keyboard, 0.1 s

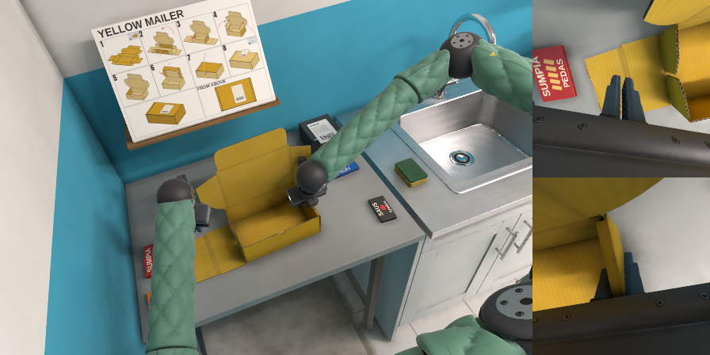R 4 936 789, -15 92 35, 92 0 39, 9. L -295 840 647, -4 95 29, 99 7 -8, 5. Base. Camera 956, -8 71 70, 99 12 0

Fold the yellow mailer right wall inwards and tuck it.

R> x3 L> a20 f14 s5 i2 q7 l1 x5
